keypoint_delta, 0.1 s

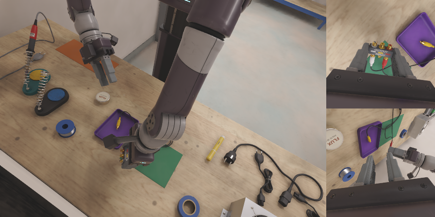R -100 455 428, 44 59 -68, 75 -66 -8, 28. L -10 523 205, -32 95 5, -8 -8 99, 50. Camera 588, 14 79 59, 98 -18 0

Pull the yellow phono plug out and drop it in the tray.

R500500500 L492498497538515479514501498
